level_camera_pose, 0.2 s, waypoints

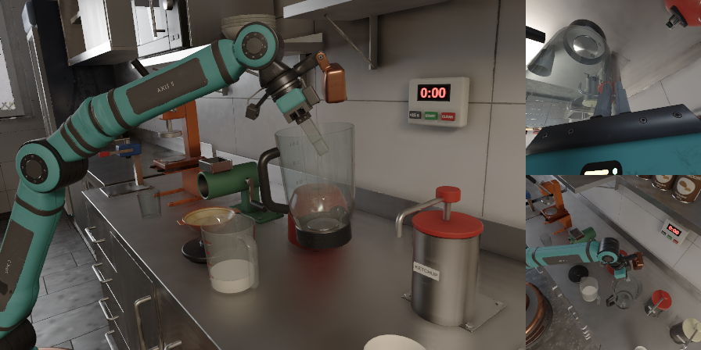R 105 141 738, 48 87 -13, 17 5 98, 8. Camera 451, -2 25 97, 100 6 0
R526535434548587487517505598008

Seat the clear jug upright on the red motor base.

R527526447549586487518505598000
